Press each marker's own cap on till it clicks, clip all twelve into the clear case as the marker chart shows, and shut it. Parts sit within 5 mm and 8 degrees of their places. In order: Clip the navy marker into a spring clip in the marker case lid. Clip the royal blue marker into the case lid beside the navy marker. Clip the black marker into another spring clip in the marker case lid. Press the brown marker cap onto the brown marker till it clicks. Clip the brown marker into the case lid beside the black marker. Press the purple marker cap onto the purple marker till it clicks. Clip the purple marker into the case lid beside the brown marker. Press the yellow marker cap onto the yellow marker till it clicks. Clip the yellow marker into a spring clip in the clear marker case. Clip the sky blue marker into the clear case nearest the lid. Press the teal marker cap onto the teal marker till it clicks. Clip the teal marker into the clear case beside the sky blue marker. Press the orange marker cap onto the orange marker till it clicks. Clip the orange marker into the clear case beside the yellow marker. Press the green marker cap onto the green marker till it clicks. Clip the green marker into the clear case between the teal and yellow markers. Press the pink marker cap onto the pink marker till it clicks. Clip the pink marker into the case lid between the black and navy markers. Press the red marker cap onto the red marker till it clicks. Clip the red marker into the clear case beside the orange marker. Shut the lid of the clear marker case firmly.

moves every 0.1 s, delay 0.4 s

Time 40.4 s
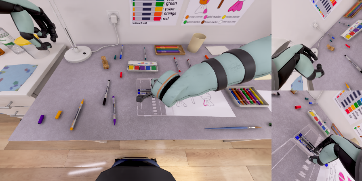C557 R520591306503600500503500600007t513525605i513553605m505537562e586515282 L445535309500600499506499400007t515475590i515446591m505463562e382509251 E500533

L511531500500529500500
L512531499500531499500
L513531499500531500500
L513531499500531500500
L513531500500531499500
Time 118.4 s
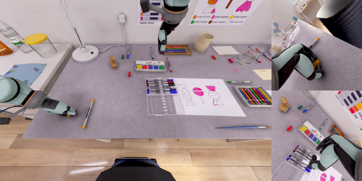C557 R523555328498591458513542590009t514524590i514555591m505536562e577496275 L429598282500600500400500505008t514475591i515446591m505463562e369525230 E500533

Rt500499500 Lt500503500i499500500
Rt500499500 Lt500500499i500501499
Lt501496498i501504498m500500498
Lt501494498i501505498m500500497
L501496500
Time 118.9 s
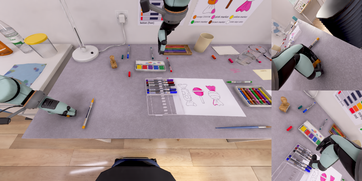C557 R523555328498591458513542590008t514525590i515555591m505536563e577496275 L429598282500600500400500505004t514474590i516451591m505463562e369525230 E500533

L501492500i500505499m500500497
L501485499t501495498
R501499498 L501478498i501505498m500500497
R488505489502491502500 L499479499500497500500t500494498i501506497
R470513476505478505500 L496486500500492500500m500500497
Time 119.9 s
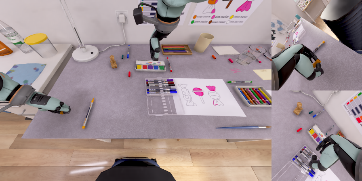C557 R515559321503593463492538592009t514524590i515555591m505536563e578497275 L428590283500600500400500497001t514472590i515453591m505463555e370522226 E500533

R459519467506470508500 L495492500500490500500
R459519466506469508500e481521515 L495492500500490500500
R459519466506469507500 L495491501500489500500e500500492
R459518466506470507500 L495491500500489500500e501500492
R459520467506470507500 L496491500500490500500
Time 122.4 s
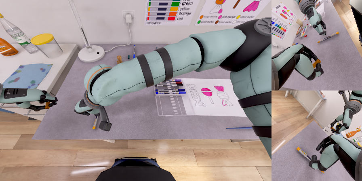C557 R459586279499600500400499505009t514524590i515555591m505536563e553526291 L421579284499600500413499450002t514472590i515453591m505462553e371515210 E500533

hold
hold
R500513499
R500527499501500500500
R501525499
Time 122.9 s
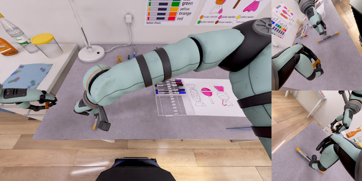C557 R459586279500600500400500505009t514524590i515555591m505536563e553526291 L420579284500600500413500450002t514472590i515453591m505462553e372515210 E500533

R502518499
R501511499
R501506499
R501502499
hold
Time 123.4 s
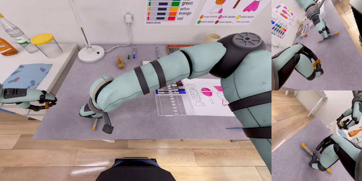C557 R459596279500600500400500505009t514524590i515555591m505536563e552532292 L420580284500600500413500450002t514472590i515453591m505462553e372515210 E500533

hold
Rt500505500i500496501
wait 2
Ri500495500
hold
Rt500501500i500496500
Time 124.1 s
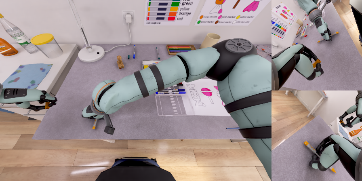C557 R459598279500600500400500505009t514524590i515555591m505536563e552535292 L420580284500600500413500450002t514472590i515453591m505462553e372516210 E500533

Rt500498500i500500501
Rt500501499i500498499m500500499
Rt501504498i501496498m500500497
hold
R501497499t501506498i501495498m500500497
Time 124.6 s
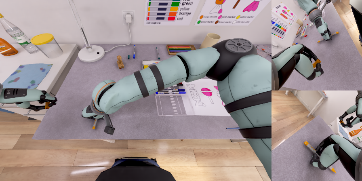C557 R459598279500600500400500505001t514528590i515549591m505536563e552535292 L420580284500600500413500450002t514472590i515453591m505462553e372516210 E500533

R501494499m500500497
R501487499
R501479499i501495498m500500497
R499476499500497500500 L510498507500502500500
R496478500500493500500t501506498m500500497 L527498522500506500500
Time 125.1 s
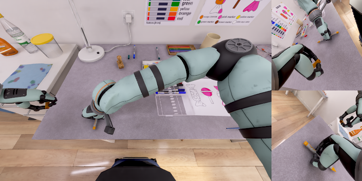C557 R459598279500600500400500505000t515529590i516547591m505536560e552535292 L420580284500600500413500450002t514472590i515453591m505462553e372515210 E500533

R495481503500490500500 L538499533500508500500
R495482504500488500500 L542500536501509500500
R495481502500488500500i500494497m500501498 L542499535501509500500
R494481501500489500500 L542498534501509500500
R496485500500492501500 L533498526501507500500
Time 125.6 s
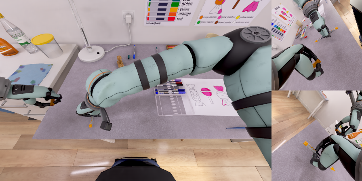C557 R458589279500600500400500500000t515529590i516547591m505536556e552529292 L426579289500600499411500454002t514472590i515453591m505462553e371518219 E500533

R499492499500496501500 L517498512
hold
R500498499500500500500
L500498499501500500500
hold
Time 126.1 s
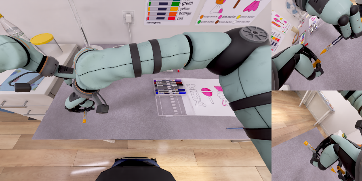C557 R455580280500600500402500480000t515530590i515547591m505537553e550529291 L447580307500600499405499469002t514472590i515453591m505462553e375531249 E500533

hold
hold
R502499499
hold
hold
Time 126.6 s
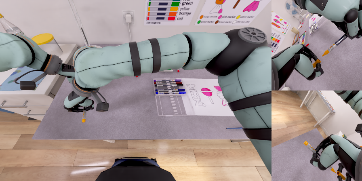C557 R454579281500600500402500478000t515530590i515547591m505537553e550530291 L448580308500600500405500469002t514472590i515453591m505462553e375531250 E500533

hold
R501498500501498500500 L502499498501500500500
R500498500501495500500 L503499498502501500500
R500498501 L502498497
R500499502 L502498496
R499499503 L502499494
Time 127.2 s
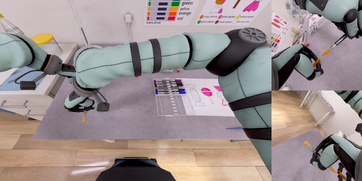C557 R455580281500600500402500479000t515530590i515547591m505537553e550530291 L448580308500600500405500469002t514472590i515453591m505462553e375531250 E500533

R499499505 L503499493
R499498506 L503498492
R500498506 L503498492
hold
hold
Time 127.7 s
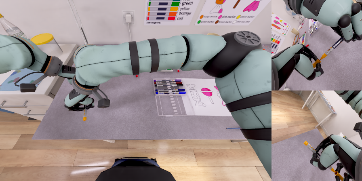C557 R454580282500600501403500474000t515530590i515547591m505537553e549531291 L448580307500600502405500470002t514472590i515453591m505462553e375531249 E500533

hold
Rt501512494i502489494m500500501 Lt502489495i502512492m500500501
Rt502519488i504483488 L501498499500499500500t503481489i504518486
R500499500500502500500t503522484i505480484 L501498498500495500500t504477486i505520483
R500499501500504500500i504479483 L501498497500492500500
R501498501t504522485m500500499 L501498497500493500500i505520484m500500499
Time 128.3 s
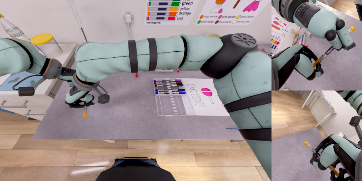C557 R454580285500600501403500474000t515530590i515547591m505537553e549532291 L449580304500600502405500470002t514472590i515453591m505462553e374530248 E500533

R501498501500500500500 L502499497500495500500i505520484
R501498502500498500500i505478482 L502499497500496500500
L502499496500496500500
R500499502500498500500 L502498496500497500500
R500498503 L502498495500497500500
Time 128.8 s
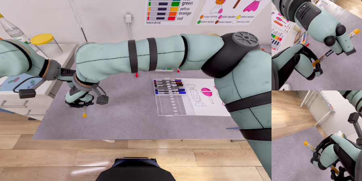C557 R454580285500600501403500478000t515531589i516547592m505537554e549531291 L449580304500600502408501462000t513471590i516454590m505462554e374529246 E500533

R500498503500498500500 L502499495500497500500
R500498504 L502499495500496500500
L502499495500493500500
L502499496500491500500
hold
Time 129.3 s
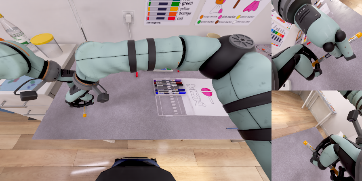C557 R453580286500600500403500474000t516531590i516546592m505537553e548533291 L449580303500600502411501455000t511470589i516454591m505462553e373529245 E500533

L502499496500500501500
R501498503501502500500 L502499496500508501500t510479487
R501498503501503500500 L502499496500514500500e502499504
R501498503500503500500 L502499496501513500500e501501504
R501498503500503500500 L502499496501507500500e501502503
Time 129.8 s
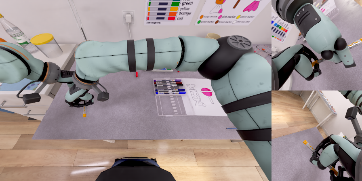C557 R453580286500600500404500473000t517531590i516546592m505537553e548533292 L449580303500600501416501445000t510470589i516454591m505462553e373528245 E500533

R501497502500500500500 L501499495500499500500
R501498502500496501500 L501499495500492500500
R501498503
R501498503500499500500t500521485i505478481 L502499496500498500500
R501498503
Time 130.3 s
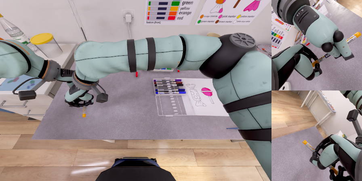C557 R453580286500600500403500477000t517531590i516546592m505537553e548532291 L449580303500600502409501459000t511470589i516454591m505462553e374528246 E500533

hold
L502499496
R502498501501503500500 L502499498500504500500
R502498499501505500500 L501499500500508501500
R502498497500505500500e502493499 L501499502501510501500
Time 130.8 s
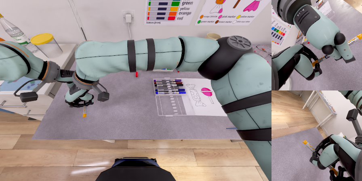C557 R453580286500600500404500472000t517531590i516546592m505537553e548533291 L449580303500600501412501452000t511470589i516454591m505462553e373528245 E500533

R502498496500505500500 L500499503501509500500
L500498501500505500500
hold
R501498497
hold
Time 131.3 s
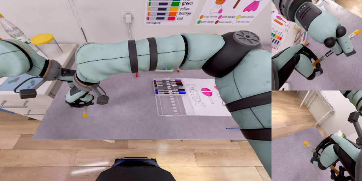C557 R454580285500600501402500479000t514531590i516547592m505537553e549531291 L449580304500600501407500463000t514471590i516454591m505462553e374529247 E500533

Rt503519488i505479482 Lt504482490i504516488
Rt503515491i504482486 Lt501494498i501506497
Rt502512494i503485489 Lt500501500i500500501
Rt502510496i503487491 Li500499500
Rt501508497i502488492 Lt500501499i500498499
Rt501507497i502490493 Lt500501499i500498499
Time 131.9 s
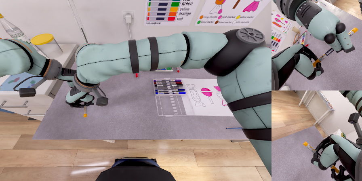C557 R454580285500600500402500481000t514531590i516547592m505537553e549530291 L449580304500600501406500465000t516471590i516454591m505462553e374529247 E500533

Lt499505499i499493499m500500501
Rt501507497i501491494 L501499500t499506500i499492500m500501505
Rt501506497i501492494 Li499494501m500502506
Rt501506498 L501498499t499502501m500501506
R502499498i500493495 L500498501m500500505
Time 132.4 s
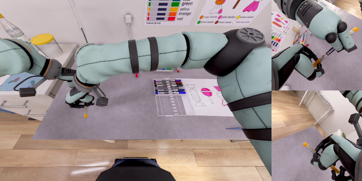C557 R454580285500600500402500480000t513530591i516546592m505537553e549530291 L449580304500600501406500465004t516474590i515451591m505462553e374529247 E500533

R507499495 L496498512t500498500
R512498492 L491498524t500497500
R515498490 L479499528m500500501
R518499492500502500500 L469499526m500500501
R527500504500513500500t502506497 L478498514
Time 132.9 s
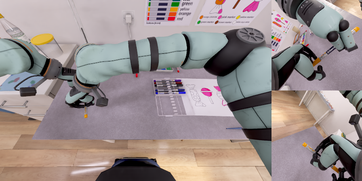C557 R454580284500600501402500480000t514529591i516546591m505537553e549530291 L449580305500600501406500465013t514480591i514444592m505464560e374529248 E500533

R538501516500524500500 L493498503
R544501522500528500500
R544502523499529500500
R543502523499530499500
R542502523500530499500 L500498500
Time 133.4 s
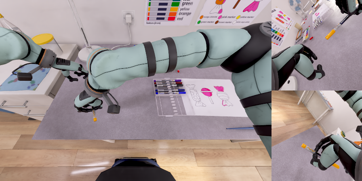C557 R464580282500600501401500489000t514529591i517546591m505537553e559526291 L438580318500600501406501465010t515477591i514444592m505464562e375532250 E500533

R543502523500529499500
R543502523500529499500 L501498499
R543502523500530499500
R543502523500530499500
R544502524501530499500
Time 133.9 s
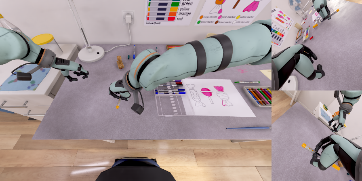C557 R487582296500600500410500543000t514529591i517546591m505537553e580519286 L438580318500600501406500465010t515477591i514444592m505464562e375532250 E500533

R543502524501530499500
R543502524500530499500e512498492
R543502524500529499500e510498493
R543502524500529499500e509499493
R540502522500528499500e505499496
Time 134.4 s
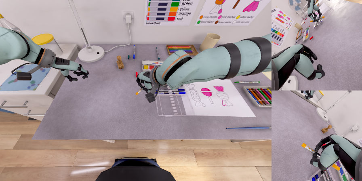C557 R511584309500600500447500585000t514529591i517546591m505537553e594518279 L438580318500600501406500465010t515477591i514444592m505464562e375532250 E500533

R525501513500518499500
R509499504
Rt503507497i500494496
hold
hold
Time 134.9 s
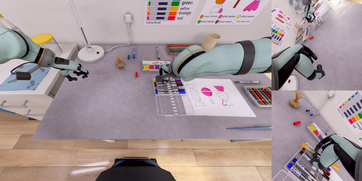C557 R534585322500600499500501600000t514529591i517546591m505537553e601516274 L438580318500600501406500465010t515477591i514444592m505464562e375531250 E500533

hold
R499498499
hold
hold
hold
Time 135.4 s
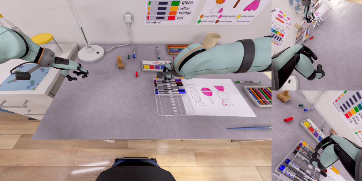C557 R536585323501600499505501600000t516529591i517546591m505537553e601516274 L438580318500600501406500465010t515477591i514444592m505464562e375531250 E500533

B496500500
B484500500
B468500500
B456501499
B450501499
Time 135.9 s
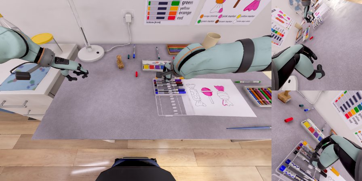C557 R536585323501600499505501600000t516529591i517546591m505537553e601516274 L438580318500600501406500465010t515477591i514444592m505464562e375531250 E500533

B450501499
B458500500
B471500500
B487500500
hold
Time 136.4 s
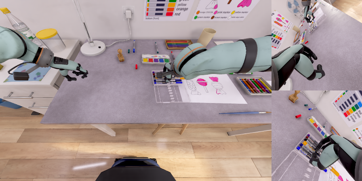C557 R536585322501600500505500600000t516529591i517546591m505537553e601515270 L438579317500600501406500465010t515477591i514444592m505464562e374531246 E500533

hold
hold
hold
hold
hold
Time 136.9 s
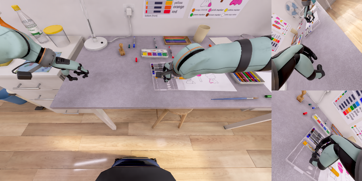C557 R536586324501600499505501600000t516529591i517546591m505537553e600516275 L438580318500600501406500465010t515477591i514444592m505464562e375532252 E500533

hold
hold
hold
R503512498501496501500
R504525498501493502500
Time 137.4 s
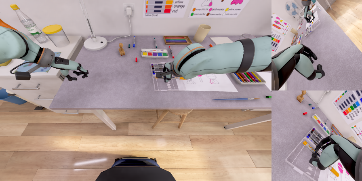C557 R536585323501600500505500600000t516529591i517546591m505537553e601516274 L438579318500600501406500465010t515477591i514444592m505464562e375531251 E500533

R504523499500495501500
R502513499500498500500
R500505499
hold
hold
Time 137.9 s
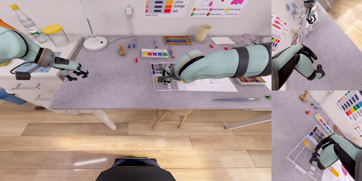C557 R536591323500600500500500600000t517529591i517546591m505537553e603520274 L438580318500600501406500465010t515477591i514444592m505464562e375531250 E500533

hold
Rt500505498i500495498
Rt500502499i500498499
Rt500499500i500501500
Rt500499500i500501500
Rt500498500i500502500
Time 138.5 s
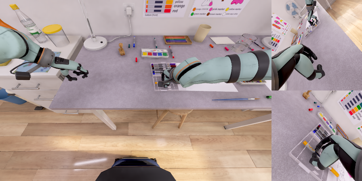C557 R537595323500600500498500600000t517529591i517546591m505537553e603522275 L438580318500600501406500465010t515477591i514444592m505464562e375531250 E500533

Rt500497500i500502500
Rt500496500i500504500
Rt500498500i500504500m500500501
Rt499500500i499504500m500499505
Ri498502500m500498506
Rt499501499m500499506
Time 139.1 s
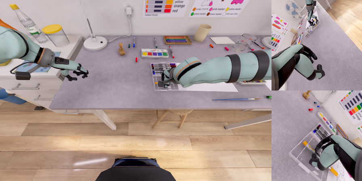C557 R537595323500600500498500600004t516526591i517548592m505537553e603522275 L438580318500600501406500465010t515477591i514444592m505464562e375531250 E500533

R501494499m500500505
R502490498
R506491495
R512495491
R515498490
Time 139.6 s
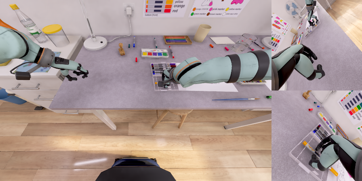C557 R537595323500600500498500600006t515525591i515553592m505536559e603522275 L438580318500600501406500465010t515477591i514444592m505464562e375531250 E500533

R514499490m500500501
R509501493
R503503498
R500505499
R500504499
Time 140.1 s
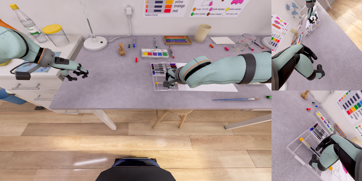C557 R541592320499600500498500600006t515525590i515553592m505536562e607521270 L438580318500600501406500465010t515477591i514444592m505464562e375531250 E500533

R500502499
hold
hold
R500492499t499498500i499503500
R500485499
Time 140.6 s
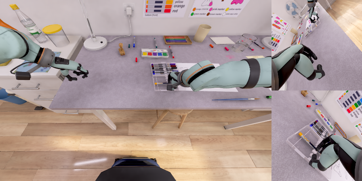C557 R543595319500600500498500600006t515525590i515553591m505536562e609522269 L438580318500600501406500465010t515477591i514444592m505464562e375531250 E500533

R500482499
R504481501500498500500 L501496498
R523483511500486500500 L504485494
R542485522499474500500 L507473490
R551486526500470500500 L509468488
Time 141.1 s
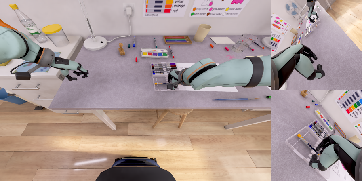C557 R543592319500600500498500600008t515524590i515555591m505536562e609521268 L438580318500600501406500465010t515477591i514444592m505464562e375531250 E500533

R551486526501470500500 L509468489499500500500
R551485528501469500500 L508469489
R551485528501468499500 L507469489
R551485528501468499500 L508468488
R548485526501469500500 L508469489
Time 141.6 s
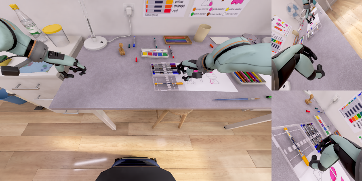C557 R558584327500600499467501594010t514524590i514555591m505536562e619521256 L440570314499600501406500465010t515477591i514444592m505464562e374528249 E500533

R529489516501479501500 L505480493499500499500
R509495504501492500500 L501492497
hold
L499498498
hold
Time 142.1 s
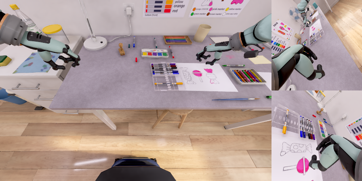C557 R586576343500600499420500560010t514524590i514555591m505536562e619527259 L444553309499600501406500465010t515477591i514444592m505464562e375524248 E500533

hold
B500500503
L500499499 B500498512
R499498499 B499497525
B498495538
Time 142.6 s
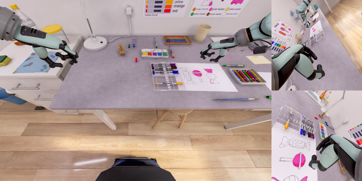C557 R589575344500600500416500554010t514524590i514555591m505536562e618528261 L445552308500600500406500465010t515477591i514444592m505464562e375523248 E500533

B498493550
B498492560
B498492566
B498491570
B498490572
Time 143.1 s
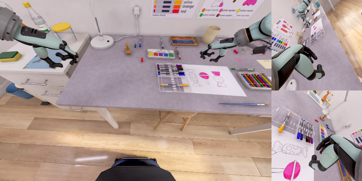C557 R588576344500600500416500554010t514524590i514555591m505536562e618528261 L445552308500600500406500465010t515477591i514444592m505464562e375523247 E500533

B498491571
B499492566
B499492558
B498493549
B499496537
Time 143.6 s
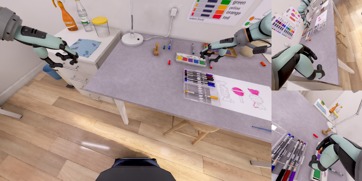C557 R589575344500600500416500554010t514524590i514555591m505536562e618528261 L445552308500600500406500465010t515477591i514444592m505464562e375523247 E500533

B499497524
B500498511
B505497502
B516491499
B527483499
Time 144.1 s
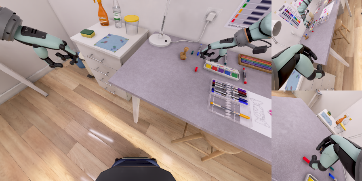C557 R588575344500600500416500554010t514524590i514555591m505536562e618528261 L445552308500600500406500465010t515477591i514444592m505464562e375523248 E500533

B537477500
B545472500
B549469499
B551468499
B550469500
